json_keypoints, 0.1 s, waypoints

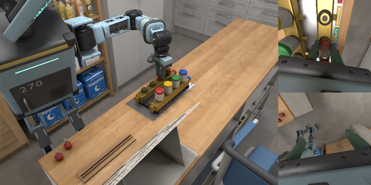R 307 -394 345, 0 0 -100, 0 -100 0, 110. L 304 526 93, 0 0 -100, -100 3 0, 30. Base. Camera 989 -93 763, -62 43 -65, 59 80 -3
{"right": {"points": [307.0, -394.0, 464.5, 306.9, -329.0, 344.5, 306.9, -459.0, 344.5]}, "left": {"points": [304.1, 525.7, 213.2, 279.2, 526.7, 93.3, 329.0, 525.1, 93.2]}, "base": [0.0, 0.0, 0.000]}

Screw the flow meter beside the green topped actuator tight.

{"right": {"points": [306.8, -394.3, 464.6, 306.8, -329.2, 344.6, 306.7, -459.2, 344.5]}, "left": {"points": [304.0, 526.3, 213.2, 273.2, 526.9, 93.4, 333.1, 525.1, 93.0]}, "base": [-0.5, -0.7, 0.000]}
